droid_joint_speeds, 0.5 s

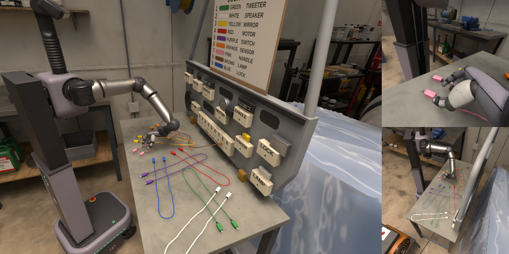R joints 93 5 -50 85 -127 95 28, 263 -334 45, -66 1 -75, 1 100 0, 16, tips 12 19 104, 13 59 105, 6 37 63, -8 34 56. Torso joints 809. Base. Camera -294 -1093 673, 69 54 -48, 63 -77 3

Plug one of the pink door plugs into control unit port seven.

[-0.03, -0.01, 0.01, 0.02, 0.02, -0.06, -0.02, 0.80, 0.000, 0.000, 0.000, 0.000, 0.000, 0.000, 0.000, 0.000, 0.000, 0.000, 0.000, 0.000, 0.000, 0.000, 0.000, 0.000]
